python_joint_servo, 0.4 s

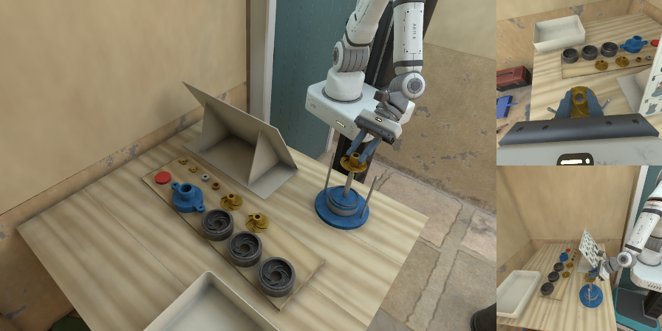R joints -62 18 127 -89 38 -47, 419 375 222, 75 9 -65, 11 -99 -1, 26. Torso joints 574. Base. Camera 1022 757 778, -41 -62 -67, -84 55 0
arm.servo_j([-1.077, 0.322, 2.219, -1.558, 0.671, -0.828])
arm.gripper.move(0.026)
torso.move(0.574)
base.move(0.000, 0.000, 0.000)

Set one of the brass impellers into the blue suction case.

arm.servo_j([-1.194, 0.250, 2.309, -1.483, 0.730, -0.808])
arm.gripper.move(0.000)
